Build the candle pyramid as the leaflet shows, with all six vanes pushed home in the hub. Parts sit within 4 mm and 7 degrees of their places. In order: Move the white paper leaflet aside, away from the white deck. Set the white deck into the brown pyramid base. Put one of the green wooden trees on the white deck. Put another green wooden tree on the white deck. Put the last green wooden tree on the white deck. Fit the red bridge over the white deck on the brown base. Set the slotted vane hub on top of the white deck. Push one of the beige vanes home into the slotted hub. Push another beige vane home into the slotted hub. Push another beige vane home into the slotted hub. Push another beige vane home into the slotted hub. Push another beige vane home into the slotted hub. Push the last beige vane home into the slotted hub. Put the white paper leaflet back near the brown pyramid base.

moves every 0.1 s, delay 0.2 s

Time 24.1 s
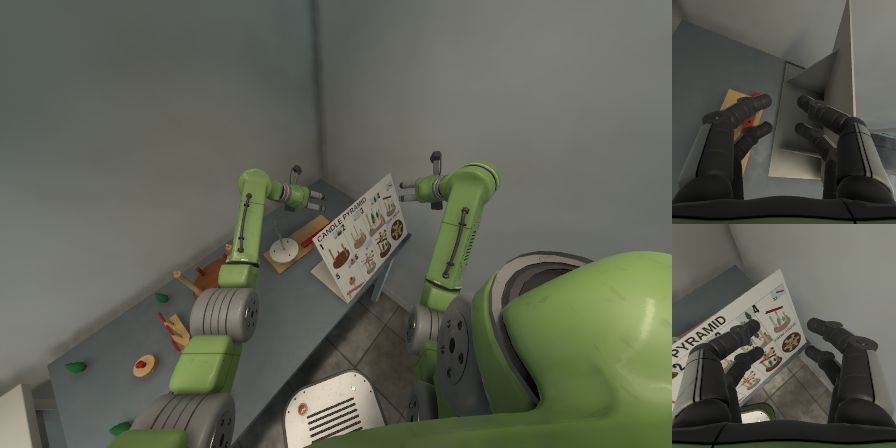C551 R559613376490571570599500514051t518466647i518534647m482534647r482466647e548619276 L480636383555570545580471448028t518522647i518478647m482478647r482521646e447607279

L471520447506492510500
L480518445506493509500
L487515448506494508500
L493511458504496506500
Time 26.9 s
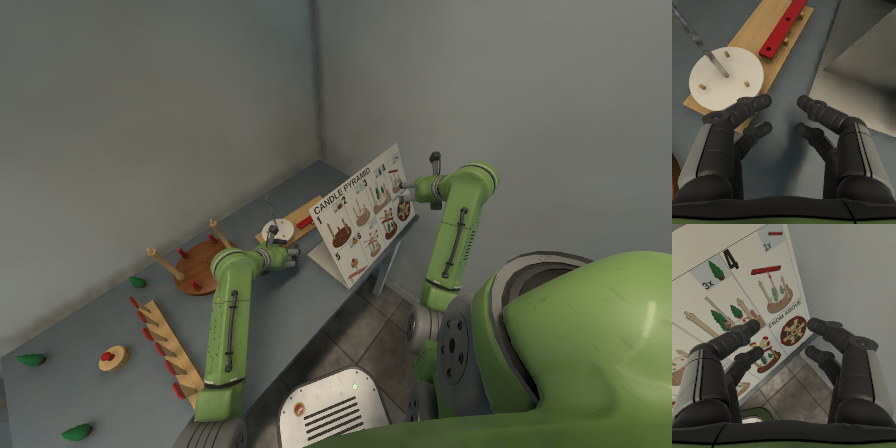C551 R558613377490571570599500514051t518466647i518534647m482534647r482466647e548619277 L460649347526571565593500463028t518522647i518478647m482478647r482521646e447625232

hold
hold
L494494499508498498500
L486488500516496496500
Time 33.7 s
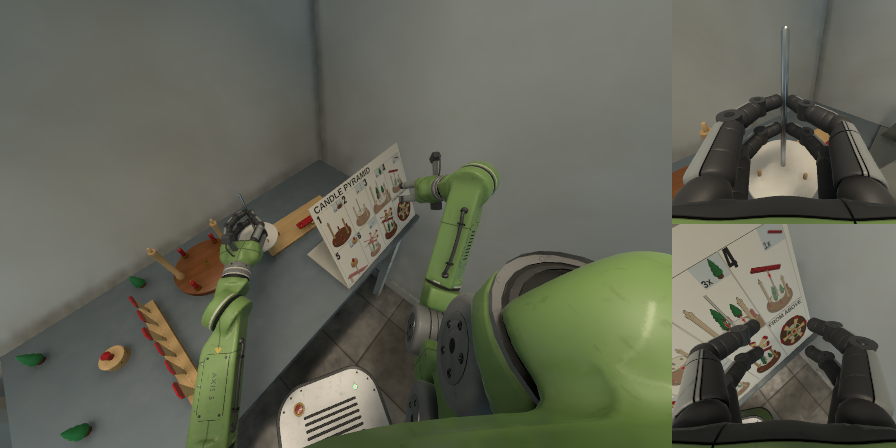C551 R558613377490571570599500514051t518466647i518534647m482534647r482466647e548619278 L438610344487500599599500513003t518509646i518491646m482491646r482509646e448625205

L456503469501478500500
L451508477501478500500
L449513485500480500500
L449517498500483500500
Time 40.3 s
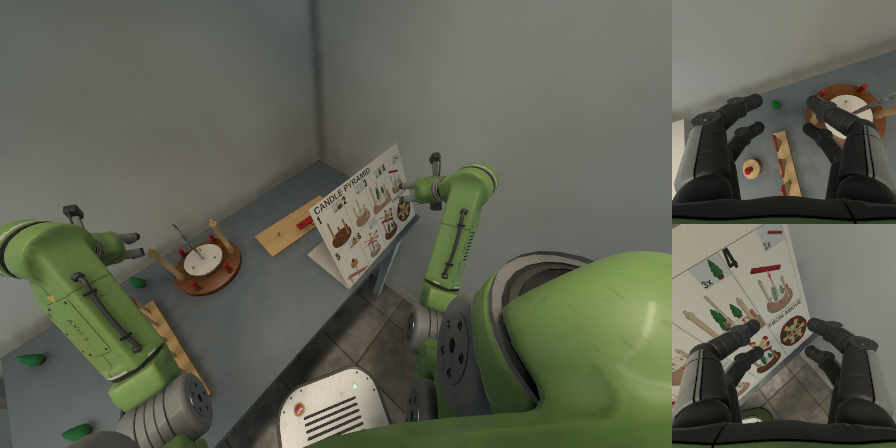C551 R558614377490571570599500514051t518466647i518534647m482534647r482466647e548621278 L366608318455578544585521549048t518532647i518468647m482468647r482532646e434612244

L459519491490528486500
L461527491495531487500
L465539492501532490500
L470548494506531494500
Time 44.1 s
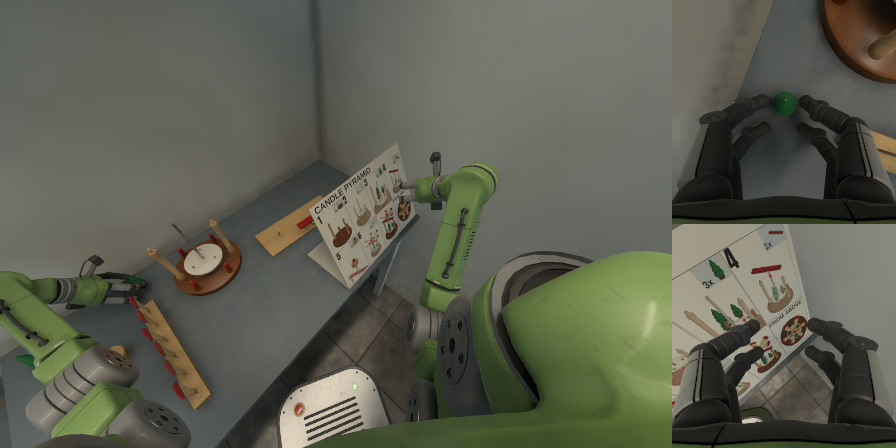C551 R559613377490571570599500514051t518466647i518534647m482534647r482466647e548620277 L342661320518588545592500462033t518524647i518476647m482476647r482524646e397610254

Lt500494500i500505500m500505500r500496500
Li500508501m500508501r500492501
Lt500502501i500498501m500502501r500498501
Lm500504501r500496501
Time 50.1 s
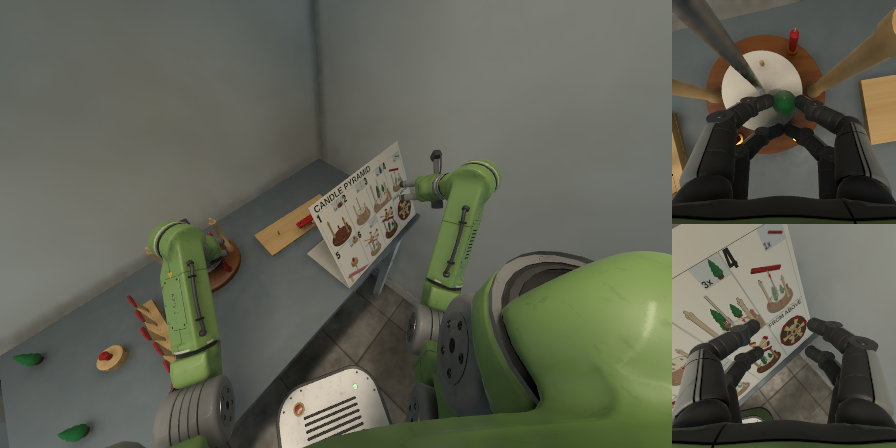C551 R558612377490571570599500514051t518466647i518534647m482534647r482466647e548618277 L403645338474588540584500554021t519518647i518482647m482494643r482508643e441619245

L500499499
hold
hold
hold
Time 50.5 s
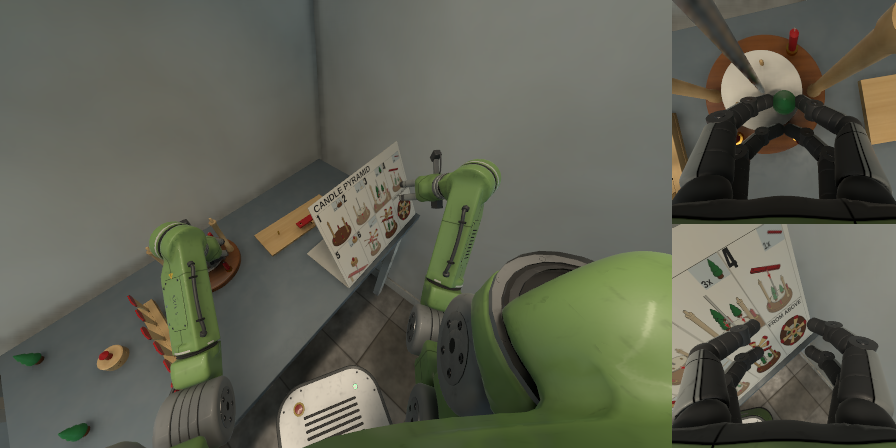C551 R558612377490571570599500514051t518466647i518534647m482534647r482466647e548618277 L403645338474588540584500554021t519518647i518482647m482494643r482508643e441619245

hold
hold
L500497499
L500495499
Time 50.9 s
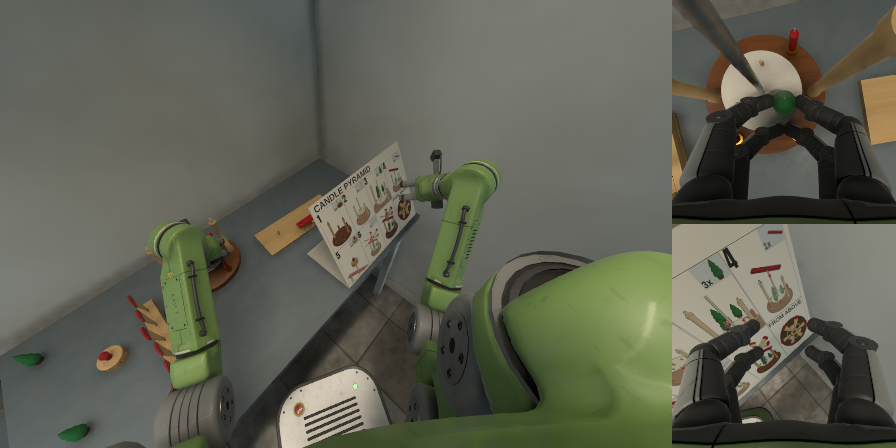C551 R558612377490571570599500514051t518466647i518534647m482534647r482466647e548618277 L403645338474588540584500554021t519518647i518482647m482494643r482508643e441619245

L500494499
L500496499
hold
hold
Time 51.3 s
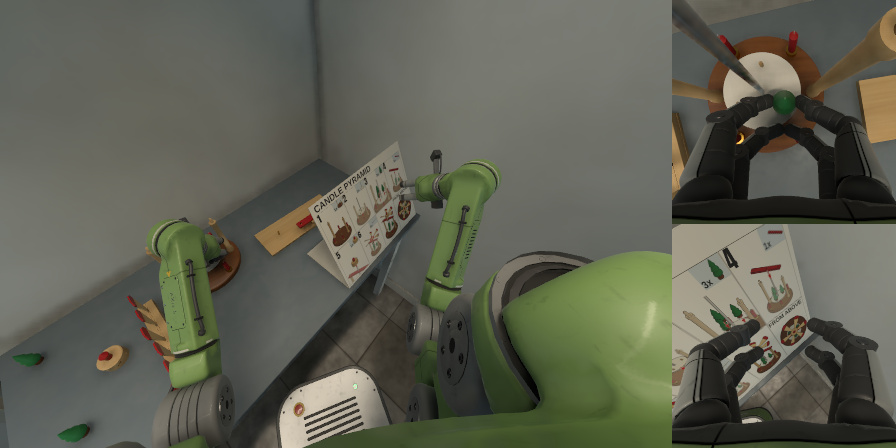C551 R559612377490571570599500514051t518466647i518534647m482534647r482466647e548618277 L403643338474588540584500554021t518518647i518482647m482494643r482508643e441618245

hold
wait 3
L499500500
L499501501499500499500
L499503501
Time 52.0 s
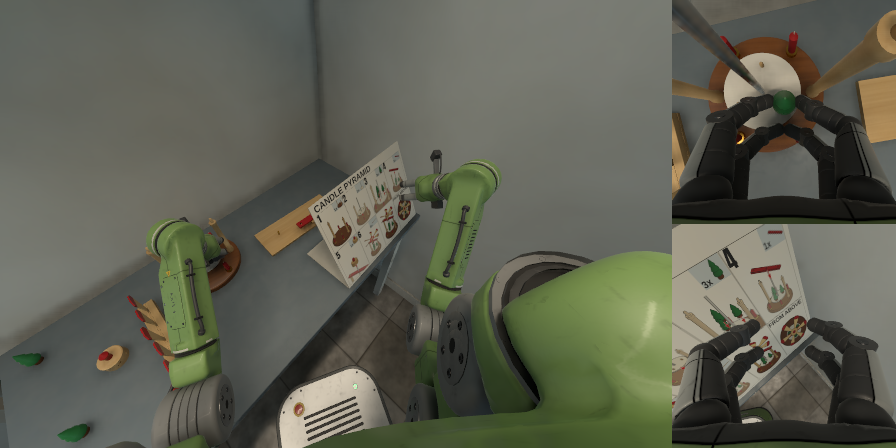C551 R559612377490571570599500514051t518466647i518534647m482534647r482466647e548618277 L403643338474588540584500554021t518518647i518482647m482494643r482508643e441618245

L500504500
L500505499
L500505498
L500505498
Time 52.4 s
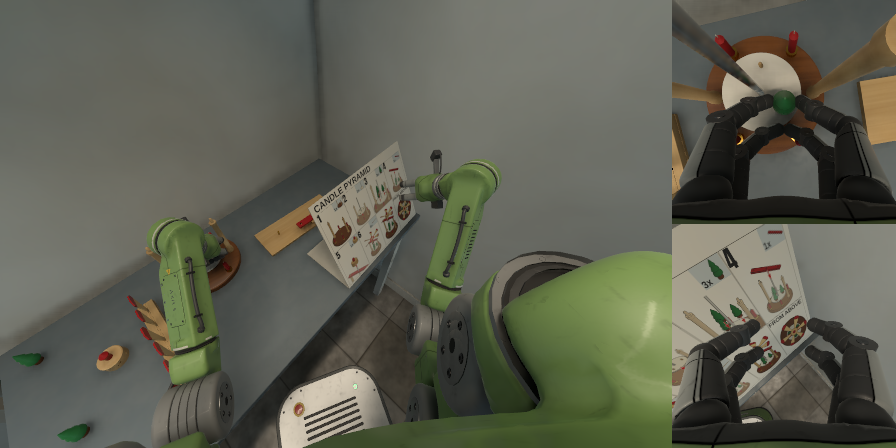C551 R559612377490571570599500514051t518466647i518534647m482534647r482466647e548618277 L402644339475588539584500554021t518518647i518482647m482494643r482508643e441618246

L500504499
L500503499
hold
hold
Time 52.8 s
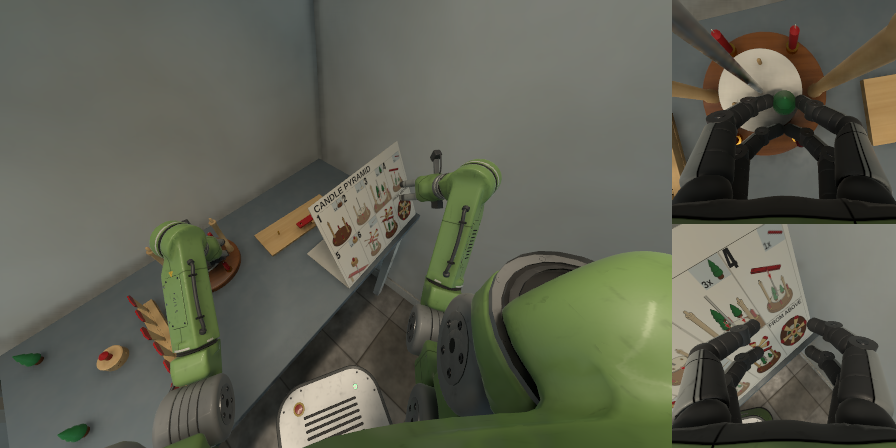C551 R558612377490571570599500514051t518466647i518534647m482534647r482466647e548618277 L402646339475588539584500554021t518518647i518482647m482494643r482508643e441619246

hold
Lt500491497
Lt500496499i500506498m500501500r500499500
Lt500501500i500500501m500499500r500501500
Li500499500
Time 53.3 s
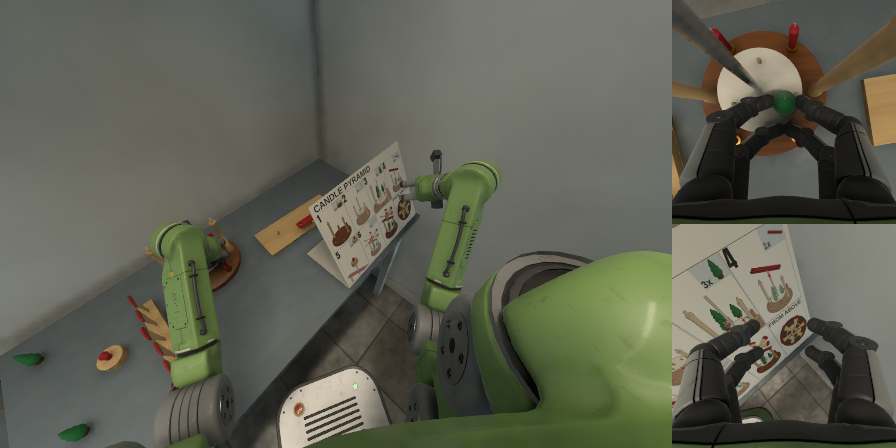C551 R558612377490571570599500514051t518466647i518534647m482534647r482466647e548618277 L402647339475588539584500554021t518518647i518482647m482494643r482508643e441619246

Lt500501500i500498500m500498500r500502500
Lt500501500i500497500m500497500r500503500
Lt500503499i500496499m500496500r500504500
Lt500504500i500496500m500489502r500509502
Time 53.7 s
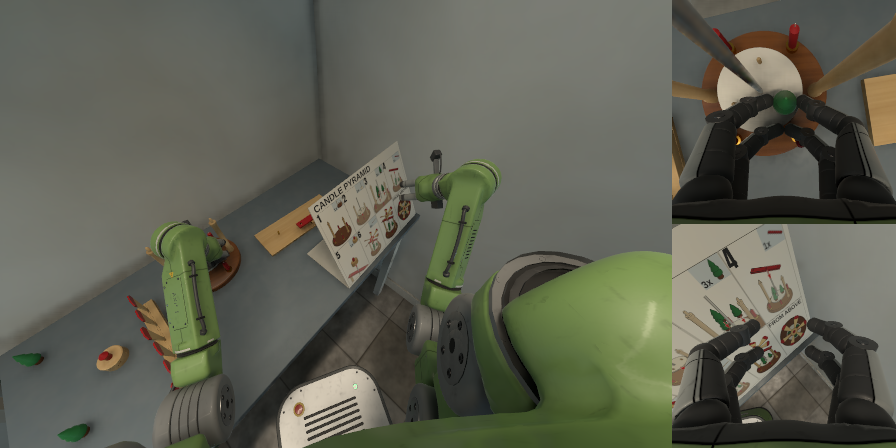C551 R558612377490571570599500514051t518466647i518534647m482534647r482466647e548618277 L402647338475588539584500554025t519521647i518480647m482492644r482509643e441619246

Lt500502499i500498499m500489502r500510502
Li500501500m500490502r500509502
Lt500499500i500501500r500506502
Lm500496501
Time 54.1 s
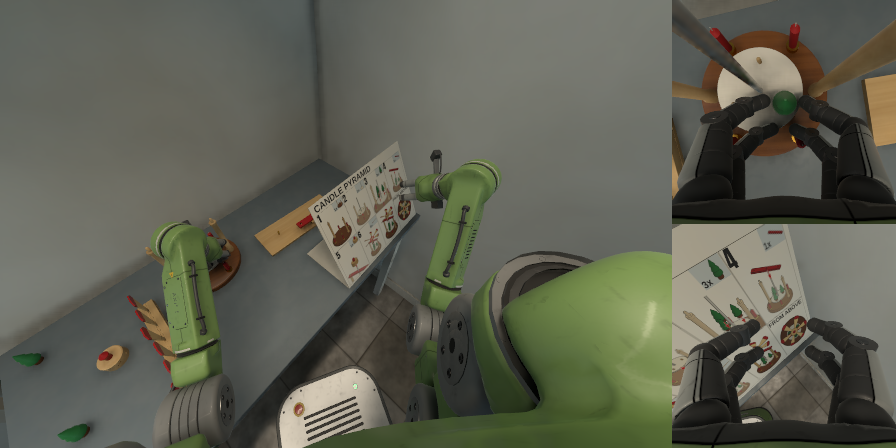C551 R559612377490571570599500514051t518466647i518534647m482534647r482466647e548618277 L402647338475588539584500554032t519524647i518476647m482484645r482516645e441619246

hold
hold
L500498499
L501489497
L501477494t500502500i500497500m500497500r500503500
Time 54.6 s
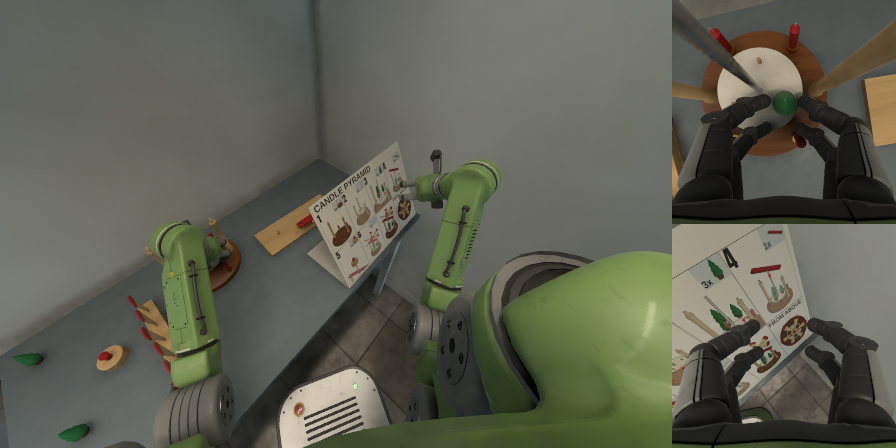C551 R559612377490571570599500514051t518466647i518534647m482534647r482466647e548618277 L402647338475588539584500554030t519523647i518477647m482478646r482522647e441619246

L498465488500499499500t500508500i500492500m500491500r500509500
L492457482500498499500t500509500i500491500m500491500r500510500
L480456474499497499500
L469458469499496499500e489486501
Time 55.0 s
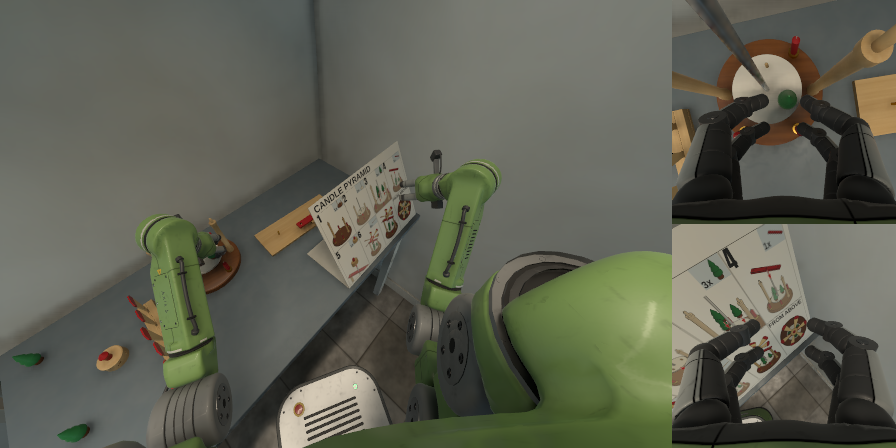C551 R558612377490571570599500514051t518466647i518534647m482534647r482466647e548618277 L401634334475588539583499555042t519529647i518472647m482472646r482528647e440614245

L461466465499495499500m500498500e485492502
L455472464499494499500e483494502
L452478462499493499500e482491499
L453483460499493499500e481493497
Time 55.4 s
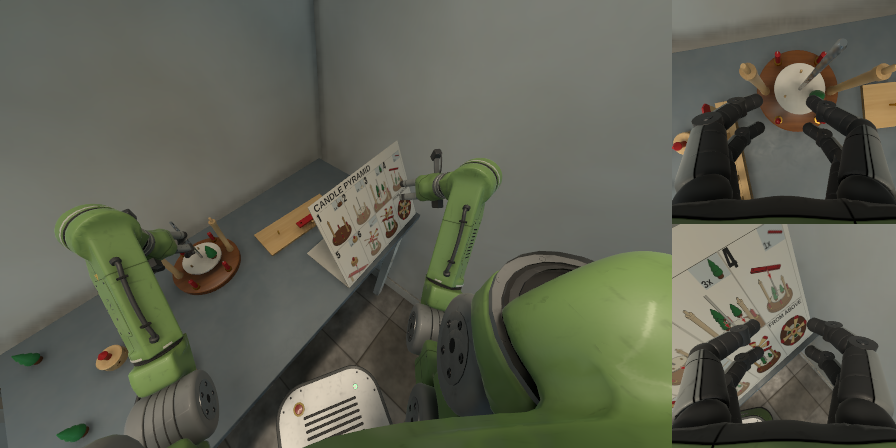C551 R558611377490571570599500514051t518466647i518534647m482534647r482466647e548617277 L387618321474589537579498561048t519532647i518468647m482468646r482532647e435609246

L456487456499493499500e485495494
L460489452500493500500e488496490
L467494447500493500500e493499484
L474499443499492500500e498504483
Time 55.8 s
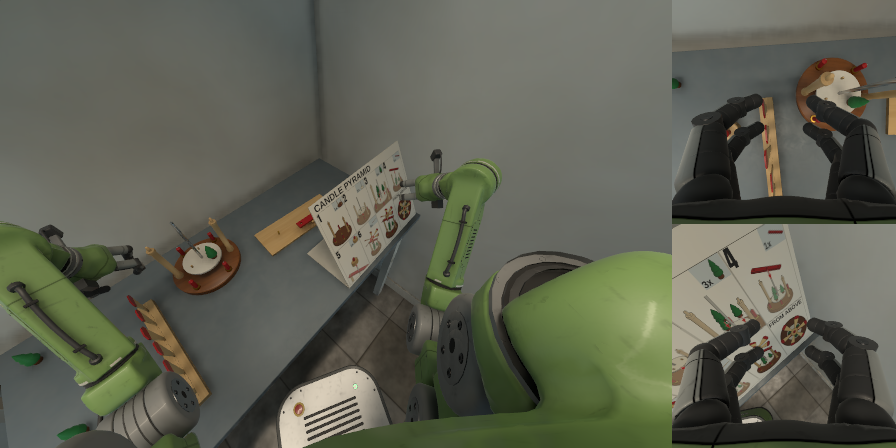C551 R559612377490571570599500514051t518466647i518534647m482534647r482466647e548618277 L370613306472590534574497567048t519532647i518468647m482468646r482532647e430608244

L482503440499492501500
L490508439500493501500
L498513438500493501500
L505516439499494501500
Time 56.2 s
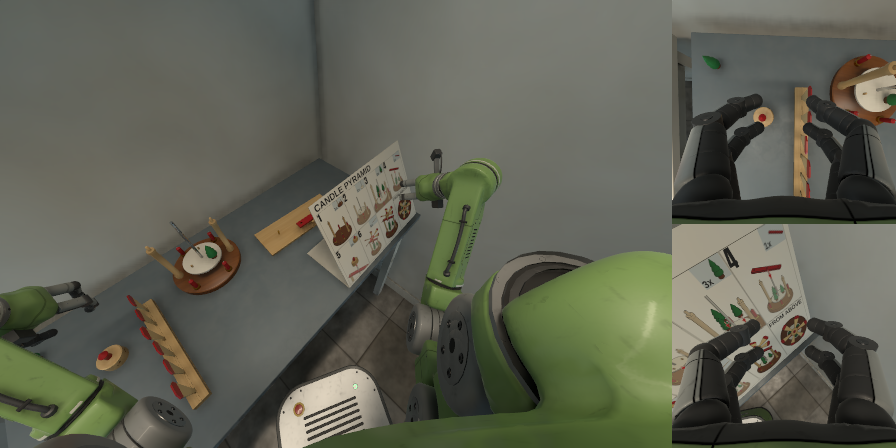C551 R559611377490571570599500514051t518466647i518534647m482534647r482466647e548617277 L360613282468590531567498574048t519532647i518468647m482468646r482532647e429608237

L511519441499494502500
L515522443499494502500
L516526445500495501500
L515529447500495501500
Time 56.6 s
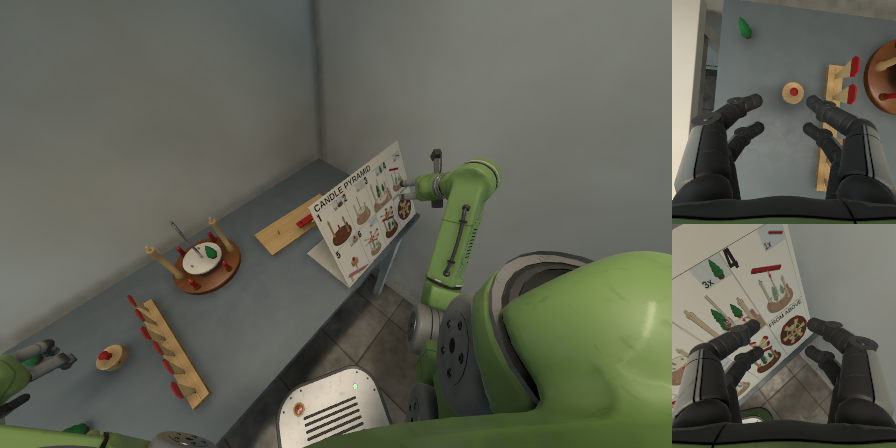C551 R558612377490571570599500514051t518466647i518534647m482534647r482466647e548618277 L363621254463588528559499581048t519532647i518468647m482468646r482532647e444615227

L512533453500496501500
L509535461499496501500
L504531476
L499523489
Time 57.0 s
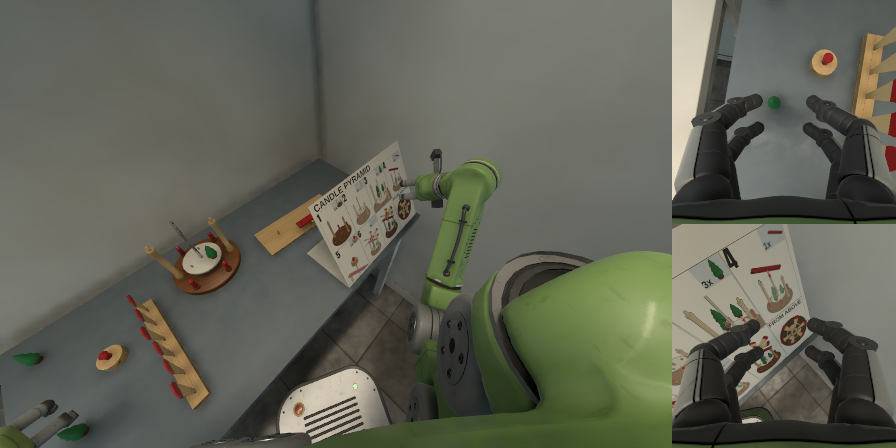C551 R558612377490571570599500514051t518466647i518534647m482534647r482466647e548617277 L367632236460588527555499584048t519532647i518468647m482468646r482532647e454621227

L497514496
L498508499
hold
Le499506499
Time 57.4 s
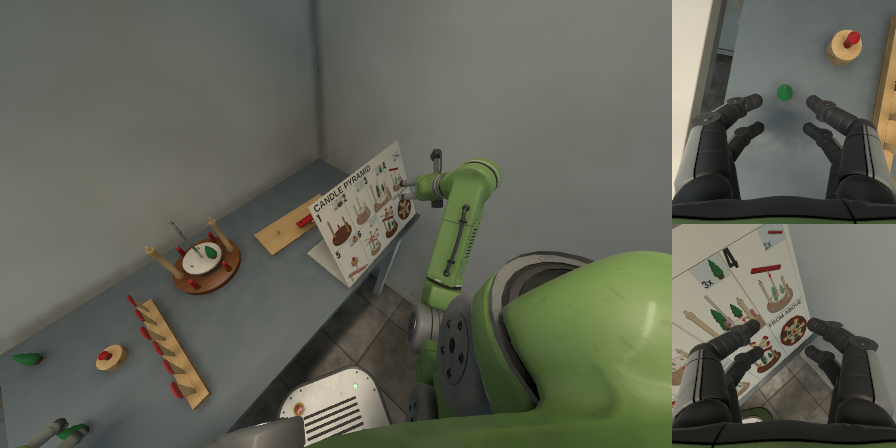C551 R558612377490571570599500514051t518466647i518534647m482534647r482466647e548617277 L367641232460588526553500585048t519532647i518468647m482468646r482532647e458626228

hold
hold
hold
L497512502t500495500i500505500m500505500r500495500
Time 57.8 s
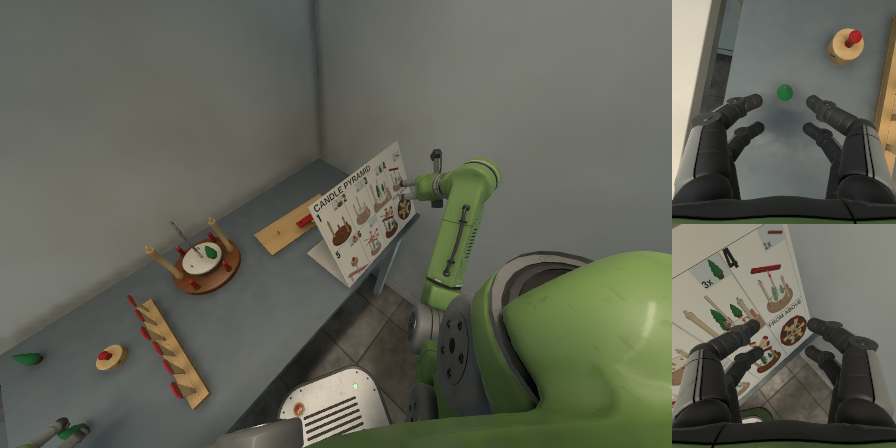C551 R558612377490571570599500514051t518466647i518534647m482534647r482466647e548618277 L367641232459588526553500585048t519532647i518468647m482468646r482532647e457626228

L494524504501499501500
L492529505t500494500i500505500r500495500
L492527505t500496500i500504500m500504500r500495500
L493524504t500497499i500505499m500504499r500495499
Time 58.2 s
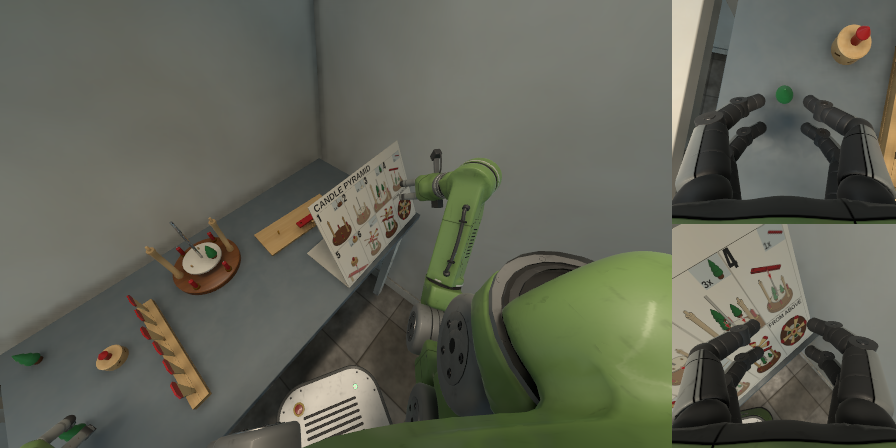C551 R558612377490571570599500514051t518466647i518534647m482534647r482466647e548617277 L366648233459587526553500585040t519528647i518472647m482472646r482529647e458628228

L494520503t500493498i500510498m500509498r500490498
L496513502t500499500i500501500m500500501r500499500
L498508501m500500501
Lt500503501
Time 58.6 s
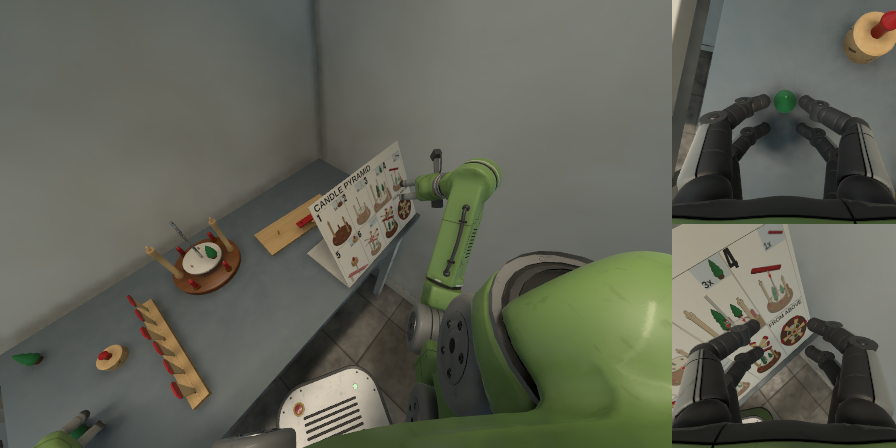C551 R558612377490571570599500514051t518466647i518534647m482534647r482466647e548617277 L363657235459587526553500585028t518522646i518479646m482478645r482521646e459631227

Lm500499500
hold
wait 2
Lt500499500i500502500m500502500r500498500e497503499
L500499499500501500500t500495498i500507498m500507498r500493498
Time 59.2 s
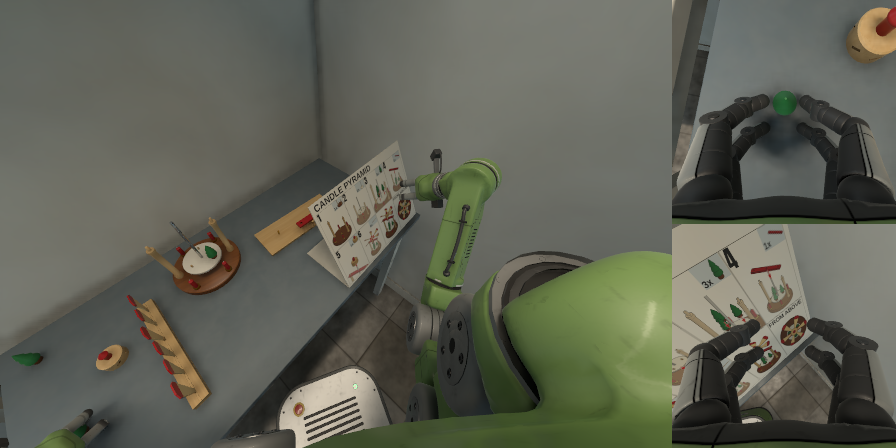C551 R558612377490571570599500514051t518466647i518534647m482534647r482466647e548618277 L362659235458587526553500585033t519524647i518476646m482475646r482524647e460632227

Lt500495500i500505500m500504500r500495500
Lt500491500i500509500m500508500r500491500
Lt500492501i500503501m500502501r500497501
Lt500503500i500498500m500504500r500496500
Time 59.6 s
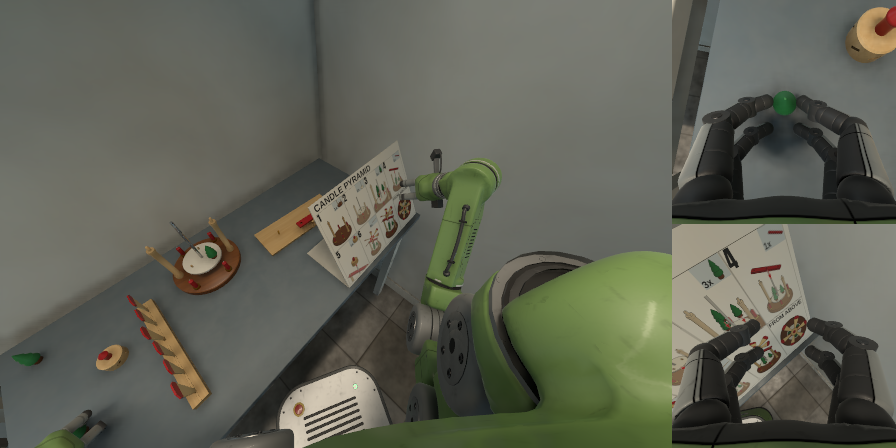C551 R558612377490571570599500514051t518466647i518534647m482534647r482466647e548618277 L362658235459587526553500584024t519520646i518480646m482480646r482519646e459632227

Lm500504500r500497500
hold
Lt500493499i500506499m500503499r500497499
L500500500t500488498i500512497m500506497r500493497
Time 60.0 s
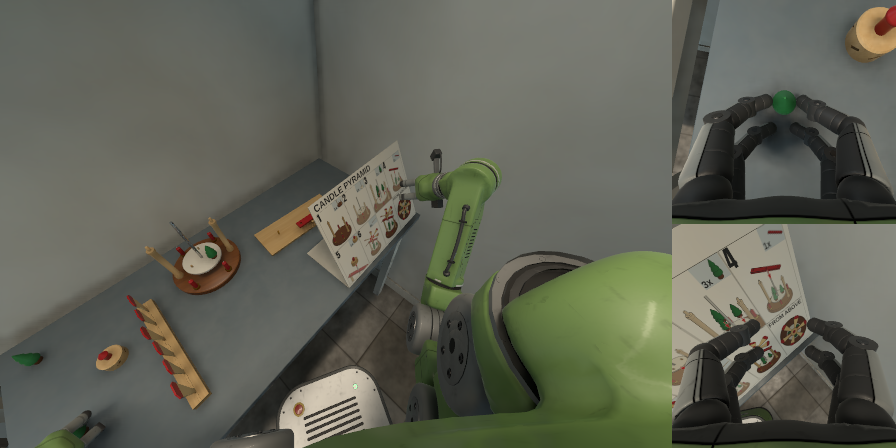C551 R558612377490571570599500514051t518466647i518534647m482534647r482466647e548618277 L362658235459587526553500584027t519522647i518479646m482484646r482515646e459632227

Lt500499500i500501500m500501500r500499500
Lt500500499i500504499m500502500r500498500
Lt500497498i500509497m500505499r500495499
Lt500493497i500512496m500509497r500491496
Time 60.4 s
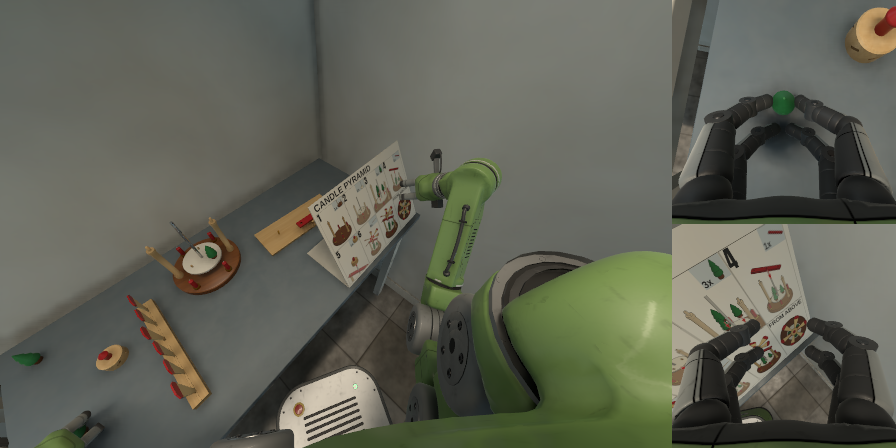C551 R558612377490571570599500514051t518466647i518534647m482534647r482466647e548618277 L362658235459587526553500584023t519519647i518480647m482488645r482511645e459632227

hold
Lt500492498m500506498r500494498
hold
hold
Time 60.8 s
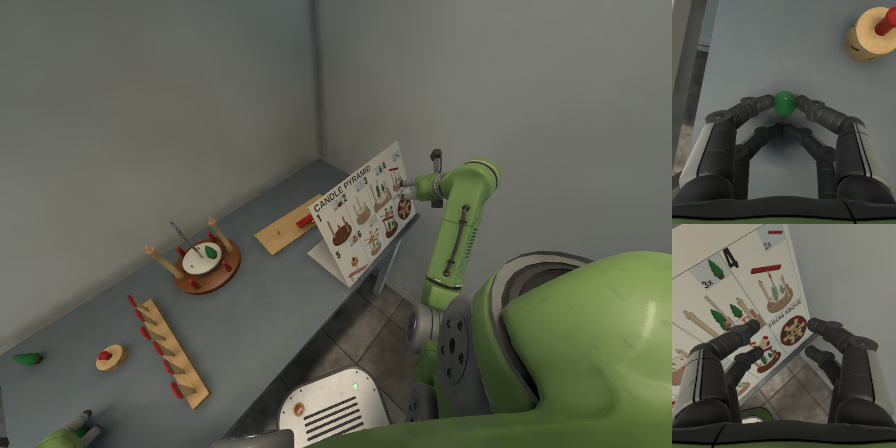C551 R558612377490571570599500514051t518466647i518534647m482534647r482466647e548618277 L363659235459587526553500584021t519519646i518482646m482493644r482506643e459632227

L500489500
L499478503
L496468512500501502500
L492463523500502503500e484495496
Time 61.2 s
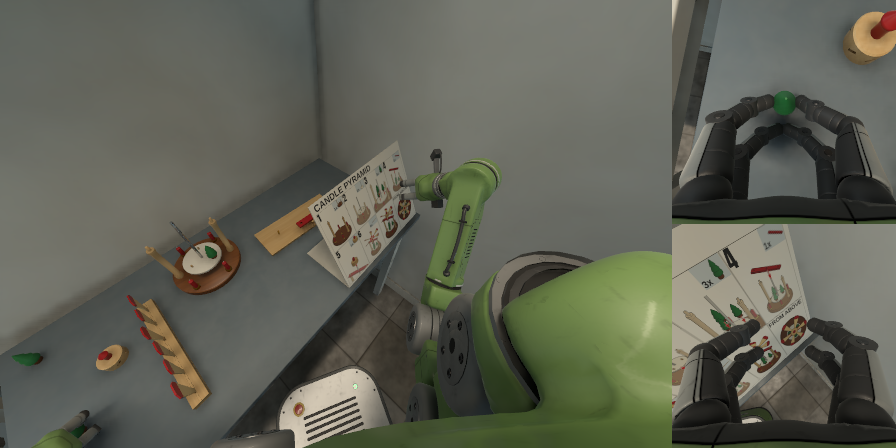C551 R558612377490571570599500514051t518466647i518534647m482534647r482466647e548618277 L362656236459587526553500585021t519519646i518482646m482493644r482506644e459632227

L489462535501504505500e481496496
L486465543502505507500e479497498
L485468548502505507500e477497501
L485471550502505507500e476498505
